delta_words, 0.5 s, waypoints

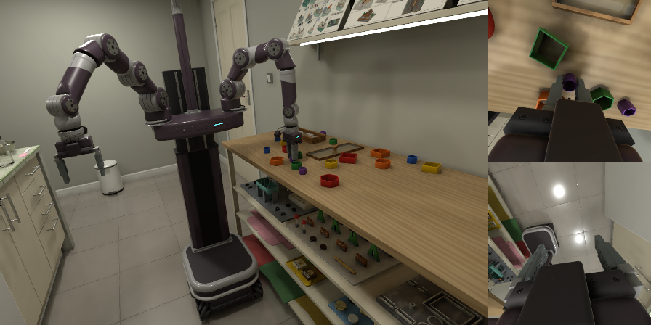R -546 289 832, 0 100 0, -93 0 -37, 94. L 193 447 1281, 0 100 0, 40 0 -91, 27. Base. Camera 478, -3 33 94, 100 10 0

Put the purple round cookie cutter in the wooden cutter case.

R right 0 tipaway 0 L right 12 up 53 away 51 tipaway 0 close 5 B500500500
